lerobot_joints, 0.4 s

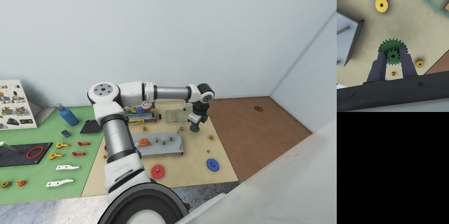R joints -9 103 92 116 79 82 52, 524 -334 93, 0 0 -100, 37 -93 0, 25. Torso joints 556. Base. Camera 243 -35 590, 64 -31 -71, -43 -90 0
{"j1.pos": -8.8, "j2.pos": 103.4, "j3.pos": 92.1, "j4.pos": 116.4, "j5.pos": 79.0, "j6.pos": 82.2, "j7.pos": 52.0, "grip.pos": 23, "t1.pos": 556.0, "forward.pos": 0.0, "left.pos": 0.0, "turn_left.pos": 0.0}

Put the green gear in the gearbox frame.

{"j1.pos": -22.3, "j2.pos": 106.4, "j3.pos": 82.8, "j4.pos": 123.2, "j5.pos": 72.2, "j6.pos": 86.8, "j7.pos": 50.4, "grip.pos": 0, "t1.pos": 558.9, "forward.pos": 0.0, "left.pos": -0.1, "turn_left.pos": 0.0}
